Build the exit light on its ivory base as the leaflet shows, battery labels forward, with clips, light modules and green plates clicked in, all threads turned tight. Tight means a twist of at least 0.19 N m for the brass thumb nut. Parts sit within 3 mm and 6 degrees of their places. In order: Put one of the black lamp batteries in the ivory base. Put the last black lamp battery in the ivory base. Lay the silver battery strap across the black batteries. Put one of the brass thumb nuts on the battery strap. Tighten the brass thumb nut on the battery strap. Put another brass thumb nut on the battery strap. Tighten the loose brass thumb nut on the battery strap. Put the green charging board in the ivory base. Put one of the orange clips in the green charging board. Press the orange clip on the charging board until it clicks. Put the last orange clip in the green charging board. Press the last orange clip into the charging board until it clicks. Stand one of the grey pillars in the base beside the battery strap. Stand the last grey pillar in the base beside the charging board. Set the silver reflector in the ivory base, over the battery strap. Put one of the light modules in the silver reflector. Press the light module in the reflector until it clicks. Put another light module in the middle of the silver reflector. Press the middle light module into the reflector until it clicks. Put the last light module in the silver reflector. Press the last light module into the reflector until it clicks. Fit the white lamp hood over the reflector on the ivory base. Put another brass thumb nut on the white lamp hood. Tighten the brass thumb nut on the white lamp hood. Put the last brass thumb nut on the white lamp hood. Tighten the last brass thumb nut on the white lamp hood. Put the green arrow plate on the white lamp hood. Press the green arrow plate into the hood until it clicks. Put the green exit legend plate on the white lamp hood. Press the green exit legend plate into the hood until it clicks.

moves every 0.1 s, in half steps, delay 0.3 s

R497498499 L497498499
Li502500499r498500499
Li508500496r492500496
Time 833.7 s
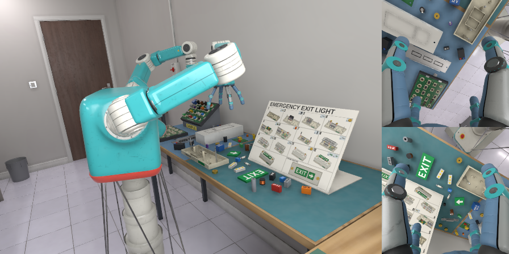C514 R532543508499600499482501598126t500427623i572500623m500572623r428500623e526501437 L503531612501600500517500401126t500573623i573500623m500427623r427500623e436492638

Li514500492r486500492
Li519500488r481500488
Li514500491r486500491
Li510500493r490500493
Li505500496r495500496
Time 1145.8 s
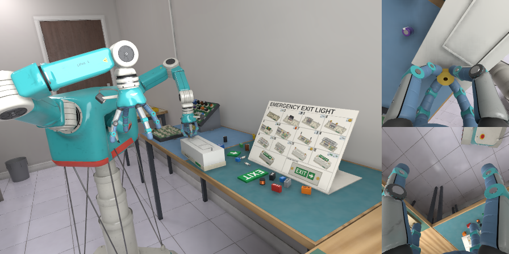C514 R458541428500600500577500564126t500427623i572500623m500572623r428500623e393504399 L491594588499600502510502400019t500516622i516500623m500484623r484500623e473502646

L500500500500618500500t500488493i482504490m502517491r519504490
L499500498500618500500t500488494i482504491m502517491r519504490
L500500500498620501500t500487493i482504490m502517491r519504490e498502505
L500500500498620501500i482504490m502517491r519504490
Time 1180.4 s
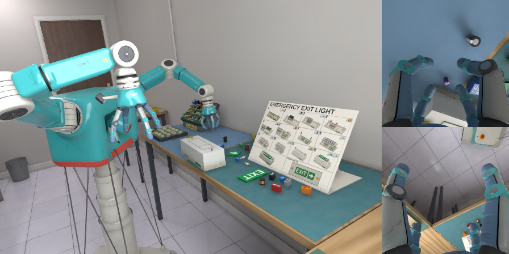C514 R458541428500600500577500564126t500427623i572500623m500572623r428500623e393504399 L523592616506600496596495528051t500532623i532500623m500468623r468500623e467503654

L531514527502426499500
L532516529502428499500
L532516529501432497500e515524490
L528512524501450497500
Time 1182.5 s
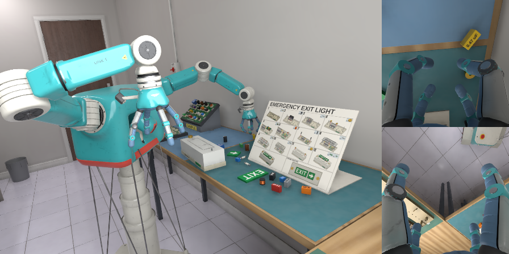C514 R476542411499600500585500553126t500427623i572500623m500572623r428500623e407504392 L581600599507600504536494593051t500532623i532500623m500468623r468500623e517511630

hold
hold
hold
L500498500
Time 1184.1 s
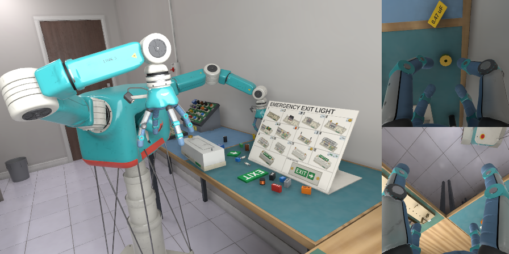C514 R481542410500600500585500553126t500427623i572500623m500572623r428500623e413504390 L595600599508600503535494593051t500532623i532500623m500468623r468500623e530517622

L501514502t500495500m500504501r504500501
L501532502t500498500i499500500m500502500r502500500
L502548504t500495499i493500498m500507498r507500498
L503556505t500499500i498500500m500502500r502500500
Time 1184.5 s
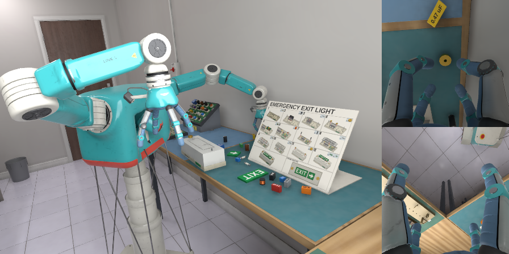C514 R481542410500600500585500553126t500427623i572500623m500572623r428500623e413504390 L596601599508600503535494593048t500530623i531500623m500469623r469500623e530517622

L502546504
L501528502500500500500
L500512500
hold
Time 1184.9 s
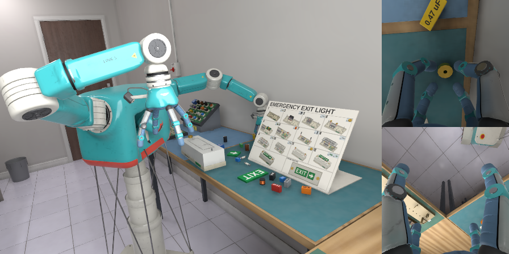C514 R481542410500600500585500553126t500427623i572500623m500572623r428500623e413504390 L596612600508600503535494593040t500527623i527500623m500473623r473500623e531524620

hold
Lt500496500i496500500m500505500r505500500
Lt500495500i495500500r506500500
L498498501t500495500i495500500m500506500r506500500
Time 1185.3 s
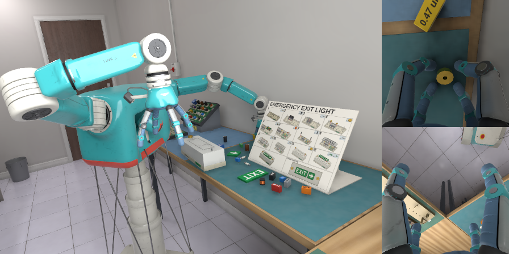C514 R481542410500600500585500553126t500427623i572500623m500572623r428500623e413504390 L597615600508600503535494593041t500527623i527500623m500472623r472500623e532527619

Lt500495500i495500500m500506500r506500500
Lt500495500i495500500m500506500r506500500
Lt500495500i495500500m500506500r506500500
Lt500495500i495500500m500506500r506500500
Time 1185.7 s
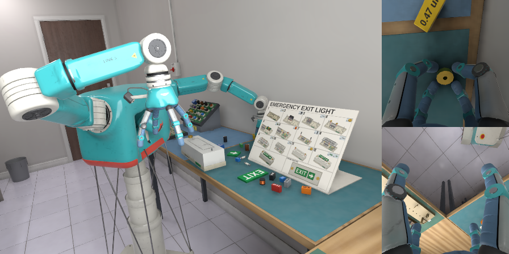C514 R481542410500600500585500553126t500427623i572500623m500572623r428500623e413504390 L597615600508600503535494593031t500522623i523500623m500478623r478500624e532527619

Lt500499500i499500500m500502499r502500499
Lt500494497i492500496m500509495r509500495
Lt500489494i484500492m500517491r516500491
Lt500486492i480500488m500521488r520500488
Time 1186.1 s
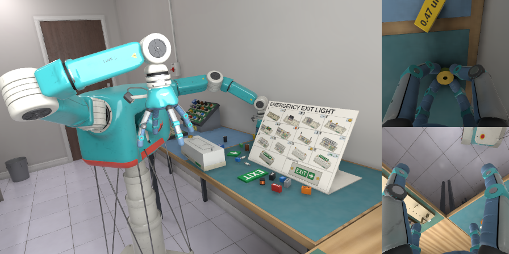C514 R481542410500600500585500553126t500427623i572500623m500572623r428500623e413504390 L597615600508600503535494593023t500518624i519500624m500482624r482500624e532527619

Li481500490m500520489r519500490
hold
Lt500488494
hold
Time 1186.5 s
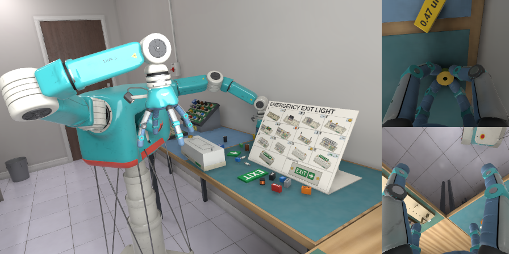C514 R481542410500600500585500553126t500427623i572500623m500572623r428500623e413504390 L597615600508600503535494593019t500516622i517500622m500483623r484500622e532527619

hold
hold
hold
hold
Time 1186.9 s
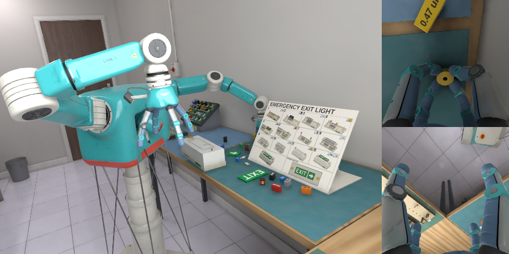C514 R481542410500600500585500553126t500427623i572500623m500572623r428500623e413504390 L597615600508600503535494593019t500516622i517500622m500483623r484500623e532527619

hold
L497494499
L490482494
L479466484500502500500
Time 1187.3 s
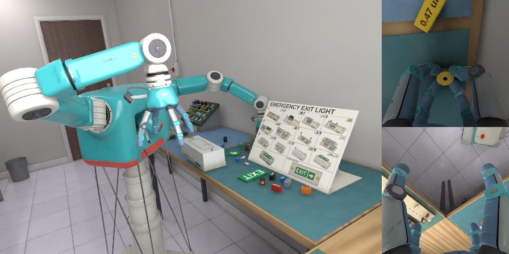C514 R481542410500600500585500553126t500427623i572500623m500572623r428500623e413504390 L597615600508600503535494593019t500516622i517500622m500483623r484500623e532527619

L456454464500504500500
L432450444500504500500
L417452431500506500500
L411458428501508502500e485436496
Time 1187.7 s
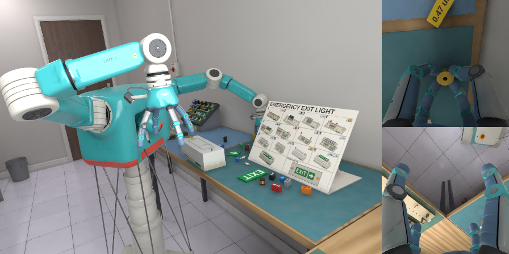C514 R481542410500600500585500553126t500427623i572500623m500572623r428500623e413504390 L593610597508600503536494593019t500516622i517500622m500483623r484500623e531523620

L409464424501508502500e488444488
L408466421500508500500
L406468422500510500500
L407468423500510500500
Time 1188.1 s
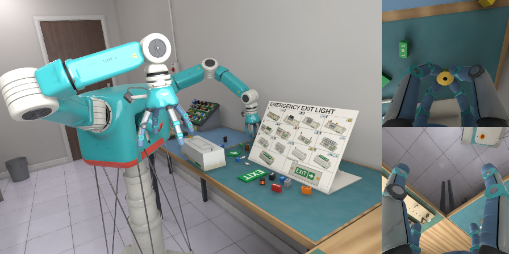C514 R481541410500600500585500553126t500427623i572500623m500572623r428500623e413504390 L576601582508600503541494591019t500516622i517500622m500483623r484500623e528509622

L408468422499510503500
L408468421499510503500
L408470421500508500500e496464442
L408470422500508500500e494464434
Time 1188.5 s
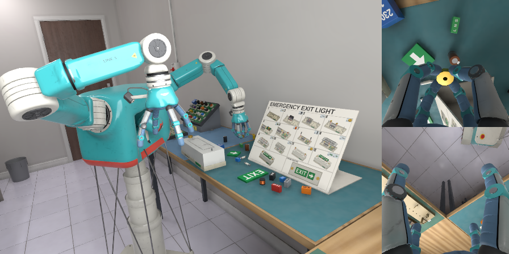C514 R481542410500600500585500553126t500427623i572500623m500572623r428500623e413504390 L556595564509600503547493588019t500516622i517500622m500483623r484500623e526499617

L408472421500508500500e494470429
L408476422500508500500e493478423
L412486425500506500500e491482418
L420496432498506501500e489488419
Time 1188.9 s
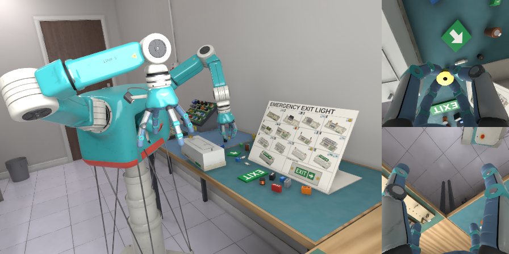C514 R481542409500600500585500553126t500427623i572500623m500572623r428500623e414505390 L536588547509600502553494585019t500516622i517500622m500483623r484500623e525492605

L443508452
L467518474
L486514489
hold
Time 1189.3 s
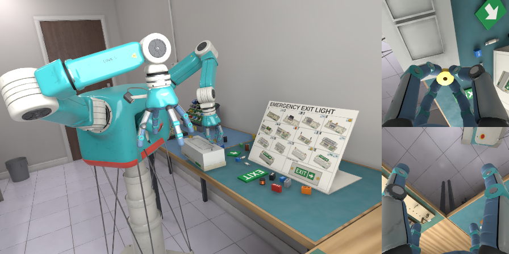C514 R481541409500600500585500553126t500427623i572500623m500572623r428500623e413504390 L518587531509600502557494582019t500516622i517500622m500483623r484500623e523487587

hold
hold
L500500500501502502500
L499504498500502504500
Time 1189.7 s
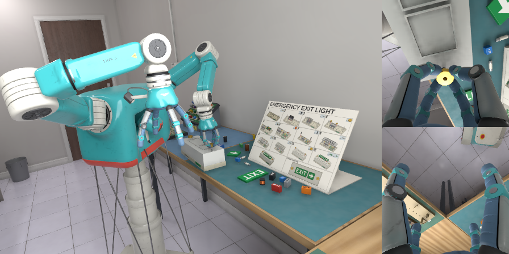C514 R481542410500600500585500553126t500427623i572500623m500572623r428500623e413504390 L515590529509600501557494582019t500516622i517500622m500483623r484500623e523489581

L499506498500500504500
L500506500
L498506501
L498508501
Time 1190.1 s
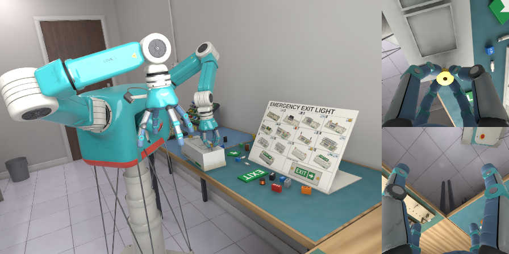C514 R481542410500600500585500553126t500427623i572500623m500572623r428500623e413504390 L515591529507600501558495581019t500516622i517500622m500483623r484500623e524490582

L500508500
L500506500
L498504501
hold
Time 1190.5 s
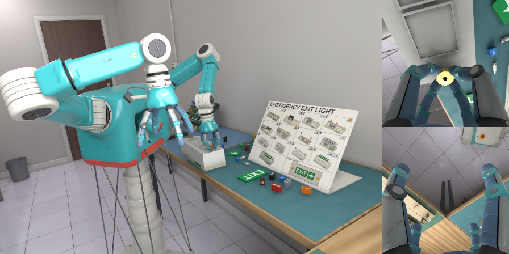C514 R481542410500600500585500553126t500427623i572500623m500572623r428500623e413504390 L515593529506600501558495582019t500516622i517500622m500483623r484500623e525491581

hold
L498500501501550502500
L498500501501598502500
L498500501500618500500
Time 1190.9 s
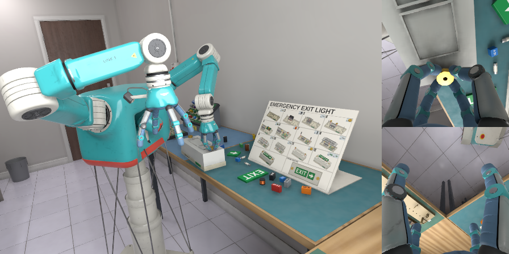C514 R481542410500600500585500553126t500427623i572500623m500572623r428500623e413504390 L515593529506600501558495582019t500516622i517500622m500484623r484500623e525492581

L498500501500620500500e509514518
L498500501500620500500
L498500501501620502500
L498500501501620502500e512520519
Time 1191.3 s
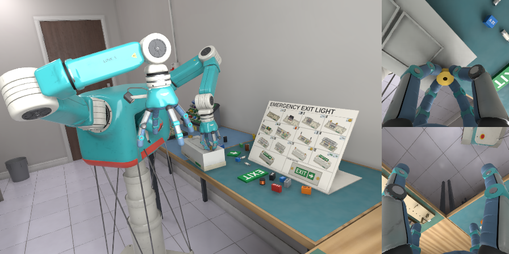C514 R481542410500600500585500553126t500427623i572500623m500572623r428500623e413504390 L515593528506600498596495526019t500516622i517500622m500484623r484500623e527494584

L498500501498620501500
L498500501498620501500e508516516
L498500501500620500500t500487493r517500491
L498500501500620500500
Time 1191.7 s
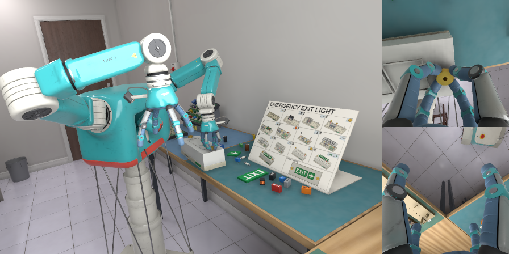C514 R481541410500600500585500553126t500427623i572500623m500572623r428500623e413504390 L515593529502600495581496442019t500516622i517500622m500484623r484500623e529498588

L498500501501620502500
L498500501501620502500e507520501
L498500501500620500500
L498500501500620500500
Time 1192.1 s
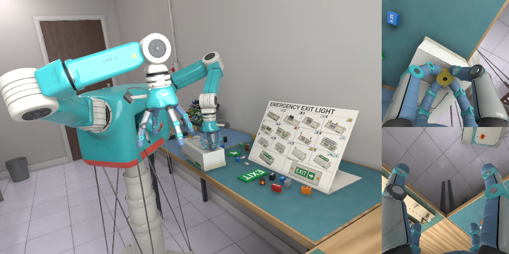C514 R481542410500600500585500553126t500427623i572500623m500572623r428500623e413505390 L515593529497600495505495400019t500516622i517500622m500483623r484500623e530502591

L498500501501620502500e505518493
L498500501501620502500
L498500501501620502500
L498500501501620502500e503512492
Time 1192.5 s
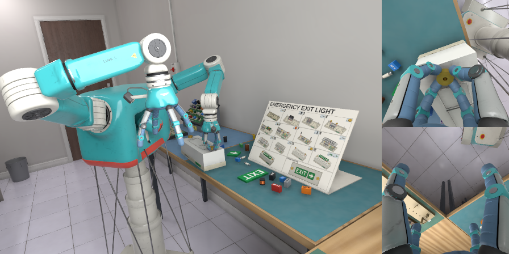C514 R481541410500600500585500553126t500427623i572500623m500572623r428500623e413505390 L515594529495600500426496433019t500516622i517500622m500483623r484500623e532506592

L497500499501620502500
L497500499500620500500
L498500501498620501500e501508493
L498500501499620503500
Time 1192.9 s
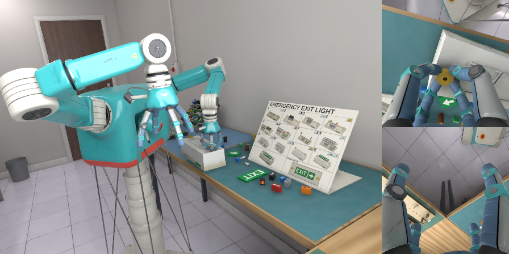C514 R481542410500600500585500553126t500427623i572500623m500572623r428500623e413505390 L515594529496600505401496516019t500516622i517500622m500483623r484500623e533509590

L497500499501620502500
L498500501500620500500e500506496
L498500501500610500500
L498500501500568500500
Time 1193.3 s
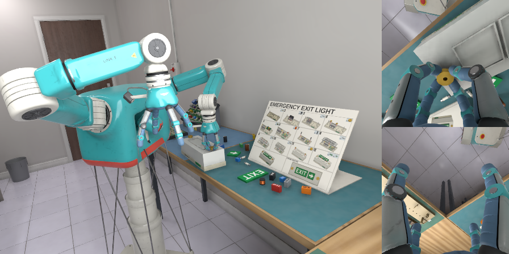C514 R481541410500600500585500553126t500427623i572500623m500572623r428500623e413504390 L515594529501600506450495587019t500516622i517500622m500484623r484500623e533510589

L498500501500526500500
hold
hold
L498498501500500500500
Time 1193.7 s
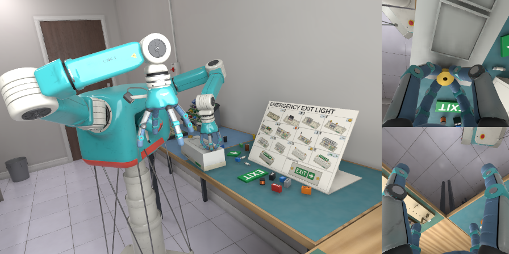C514 R481542410500600500585500553126t500427623i572500623m500572623r428500623e413504390 L515594529504600504512496599019t500516622i517500622m500484623r484500623e533511590

hold
hold
hold
hold
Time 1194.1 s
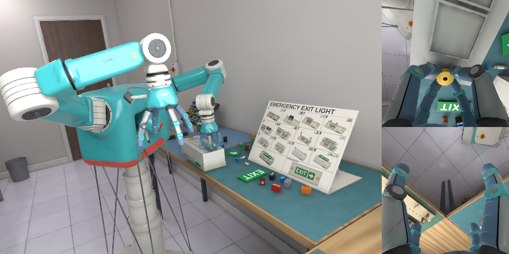C514 R481542410500600500585500553126t500427623i572500623m500572623r428500623e413504390 L515594529504600504514496599019t500516622i517500622m500484623r484500623e533511590

hold
hold
hold
Lt500488494i483499491m501518491r517499492
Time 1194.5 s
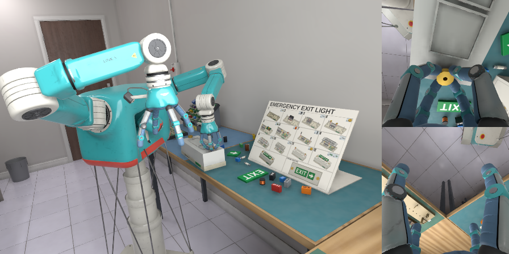C514 R481542410500600500585500553126t500427623i572500623m500572623r428500623e413504390 L515594529504600504513496599019t500516622i517500622m500484623r484500623e533511590

Lt500494497i491500496m500509496r508500496
Lt500501500i500500501m500500501r501500500
L498500501t500502500i502500500m500499500r499500500
Lt500502500i503500500m500497500r498500500
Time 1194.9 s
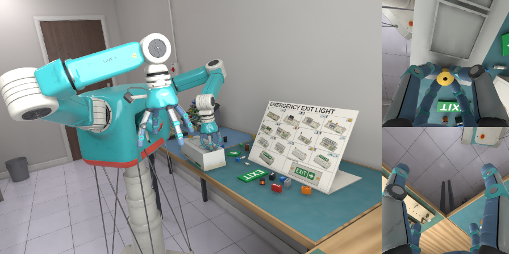C514 R481542410500600500585500553126t500427623i572500623m500572623r428500623e413504390 L515594529504600504513496599019t500516622i517500622m500483623r484500623e533511590

Lt500503499i503500499m500497499r497500499
L500496500t500503500i503500500m500497500
L500486500498500501500t500502500i502500500m500498500r498500500
L498476501497500504500m500498500r497500500
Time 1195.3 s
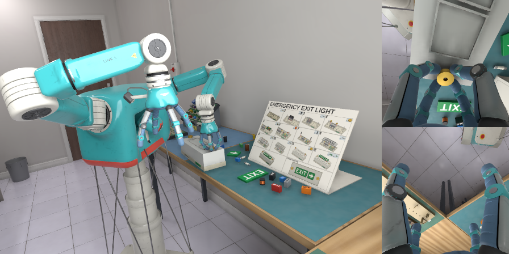C514 R481542410500600500585500553126t500427623i572500623m500572623r428500623e413504390 L515594529504600504513496599025t500519623i519500623m500481623r481500623e533511590

L498478501495500504500t500501500i501500500m500498500
L498484501494498505500i501500500
L498490501495498504500t500502500
Lt500501501r499500501
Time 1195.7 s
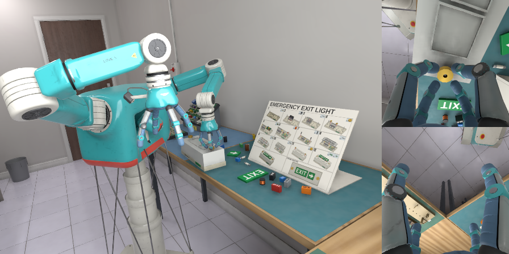C514 R481542410500600500585500553126t500427623i572500623m500572623r428500623e413504390 L515591529502600503513497599030t500521622i522500623m500478623r479500623e533510591

hold
hold
L500496500500452500500t500496500i497500500m500504500r504500500
L500494500500402500500t500493500i490500501m500510500r506500500
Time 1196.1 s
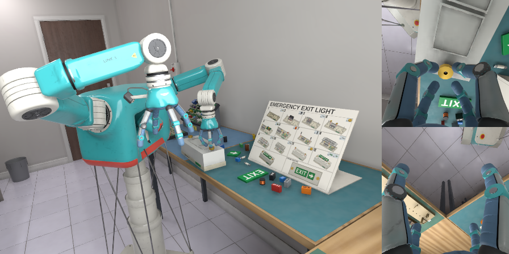C514 R481542410500600500585500553126t500427623i572500623m500572623r428500623e413504390 L515590529500600500512500599032t500523623i522500623m500477623r477500623e533510594

L498496501500384500500t500495500m500505500e496486495
L498500501500382500500t500495500i495500500m500505500r506500500
L498500501500382500500t500495500i497500499m500504500r506500500
L498498501502382499500t500496498i494500497m500506497r506500497
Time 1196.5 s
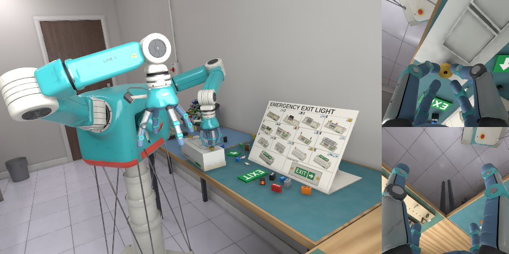C514 R481542410500600500585500553126t500427623i572500623m500572623r428500623e413504390 L515589529500600500466500594022t500518623i518500624m500482623r481500624e533509594

L498498501501380497500t500498500i499500500m500503500r503500500e496486493
L500498500499380498500t500496498i493500497m500507497r507500497
L500496500499380498500t500492496i488500494m500512494r513500494e496486495
L498496501500382500500t500501501i502500501m500498501r499500501
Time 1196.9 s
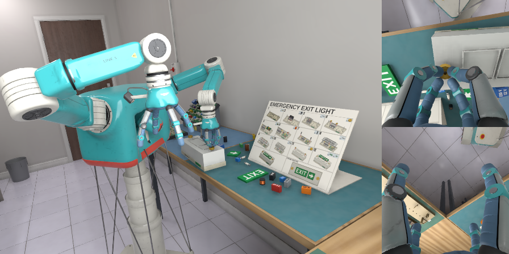C514 R481541410500600500585500553126t500427623i572500623m500572623r428500623e413504390 L515590529500600500406500534012t500513622i512500622m500488622r487500622e532507593

L497496499500382500500e495486494
L498498501500382500500
L498498501499382498500m500498501
L498498501499382498500e494484492
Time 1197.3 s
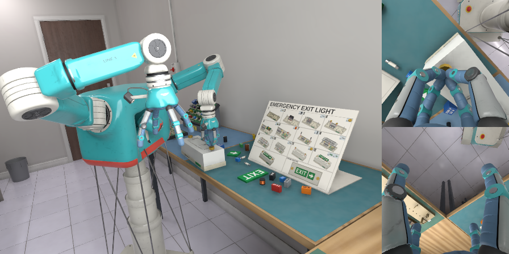C514 R481542410500600500585500553126t500427623i572500623m500572623r428500623e413504390 L515590529500600500415500447007t500511622i509500621m500490622r491500622e531504592

L500498500502382499500
L500496500500380500500
L498498501500380500500e491482491
L498496501500382500500
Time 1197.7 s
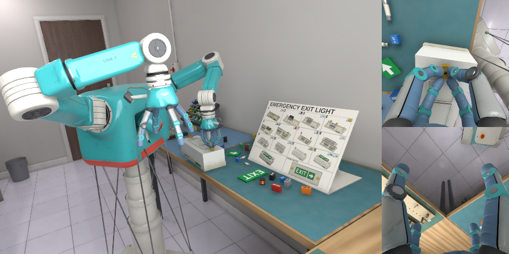C514 R481541410500600500585500553126t500427623i572500623m500572623r428500623e413504390 L515590529500600500487500401012t500513623i512500623m500487623r488500623e530501591

L498496501502382499500
L498498501502380499500
L498498501501382497500e488478486
L498498501499382498500
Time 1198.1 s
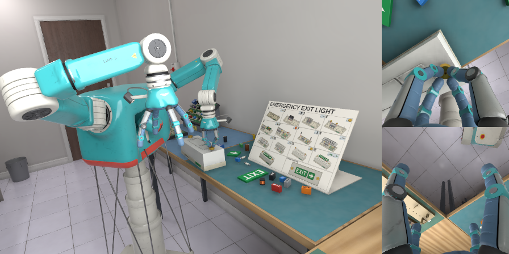C514 R481542409500600500585500553126t500427623i572500623m500572623r428500623e413505390 L515589528500600500569500428012t500513623i513500623m500487623r488500623e529497589

L498498501500382500500
L500500500500382500500e487478482
L500504500500382500500
L498506501502398499500
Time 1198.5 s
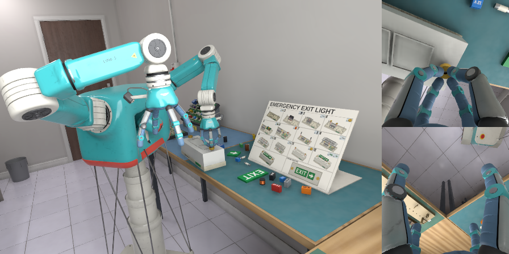C514 R481542409500600500585500553126t500427623i572500623m500572623r428500623e413504390 L515590529500600500600500509012t500513623i513500623m500487623r488500623e526493586

L498506501502482499500
L499506503500570500500
L499508503498610501500
L499508503500620500500
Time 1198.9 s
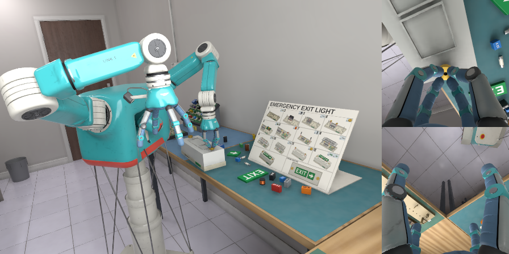C514 R481542410500600500585500553126t500427623i572500623m500572623r428500623e413504390 L515591528500600500567500574012t500513623i513500623m500488623r488500623e524489582

L499508503502622499500r498500501e512524507
L501508502501622502500e512524505
L501508502501622502500m500499501
L501508502500620500500r497500501
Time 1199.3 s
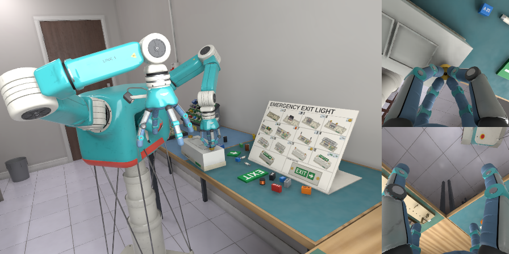C514 R481542410500600500585500553126t500427623i572500623m500572623r428500623e413504390 L515591528500600500600500505012t500513623i513500623m500488623r488500623e526493585

L501508502500622500500i500500501
L500508500500622500500e510522506
L500508500498622501500e507518505
L500508500499622503500
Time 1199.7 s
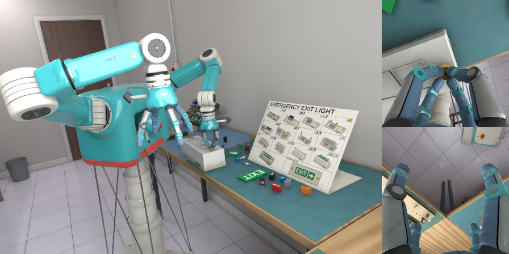C514 R481541410500600500585500553126t500427623i572500623m500572623r428500623e413504390 L515591529500600500567500426012t500513623i513500623m500488623r488500623e528497587

L500508500501622502500i501500501r497500502
L499508498500620500500
L499508498498622501500m500499501e507516505
L500508500499622503500
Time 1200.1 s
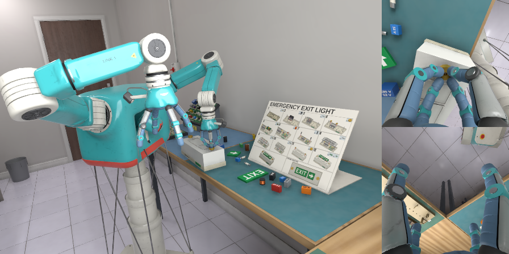C514 R481541410500600500585500553126t500427623i572500623m500572623r428500623e413504390 L515591529500600500484500401012t500513623i512500623m500487623r488500623e530500589

L499508498501622502500
L499508498501622502500i502500501
L498508501499622503500r497500501e505520502
L498508501499622503500e504512505
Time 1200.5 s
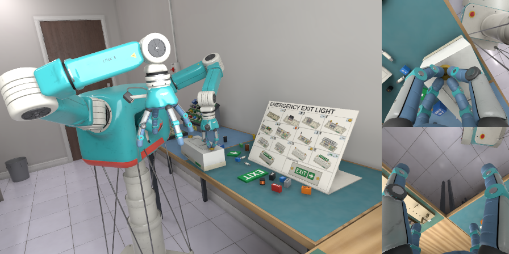C514 R481541410500600500585500553126t500427623i572500623m500572623r428500623e413504390 L515591529500600500413500450012t500513623i512500623m500487623r488500623e531503591

L498508501499622503500i503500502
L498508501501622502500
L498508501500622500500i504500502r497500502
L498508501501622502500e504514498
